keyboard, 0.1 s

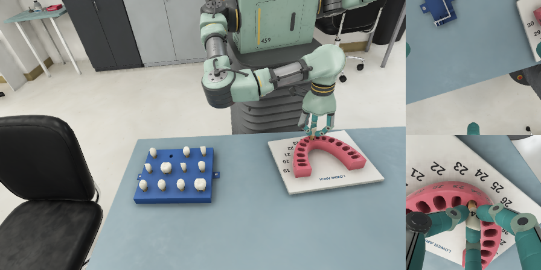R 288 543 593, 2 100 1, 98 -3 21, 10, tips 0 -14 146, 11 6 146, -11 6 146. L 596 338 468, 0 100 0, -100 0 -9, 142, tips 0 82 147, 71 -41 147, -71 -41 147. Base. Camera 628, -9 65 75, 99 13 0

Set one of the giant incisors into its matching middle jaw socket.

R> f5 x10
